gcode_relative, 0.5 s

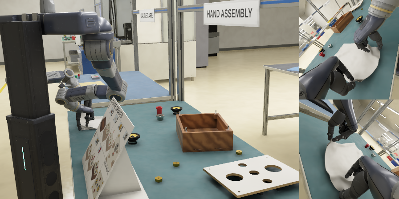R 354 132 840, 14 -3 -99, 97 -22 15, 32, tips 15 -2 124, 18 46 124, 6 43 74, -10 40 65, -22 39 59. L 451 223 877, 0 0 -100, -16 99 0, 2, tips 15 -24 124, 19 -37 120, 6 -45 63, -10 -43 56, -22 -42 51. Base. Camera -1011 -1096 1412, 83 50 -24, 51 -86 -4

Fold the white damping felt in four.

T1 G91 G1 X6.6 Y-1.2 Z0.9 A0.0 B0.0 C0.0 S0.0
T1 M100 (thumb) 0.8 17.9 -3.8
T1 M100 (index) 1.3 -10.3 -5.0
T1 M100 (middle) 0.0 0.1 -3.7
T1 M100 (ring) 0.1 0.0 -4.1
T1 M100 (little) 0.9 1.4 -3.0
T2 G91 G1 X0.0 Y0.0 Z0.0 A0.0 B0.0 C0.0 S0.0
